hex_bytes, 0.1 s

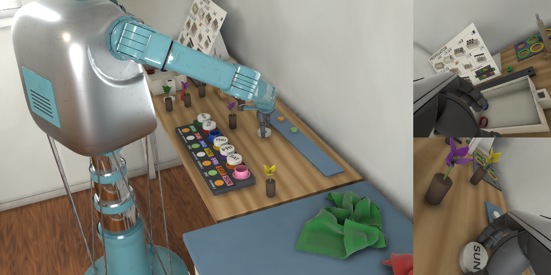R 137 963 1615, 0 100 0, 19 0 98, 55, tips 15 12 124, 21 82 125, 4 82 126. L -352 740 2036, 0 100 0, -66 0 -75, 47, tips 15 -16 125, 21 -78 126, 4 -78 126. Base. Camera 983, -4 52 85, 100 8 0

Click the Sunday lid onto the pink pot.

80380980180080080081380180C8008007E28008007E380180080080080080080082C800800800800800800800800800800800800
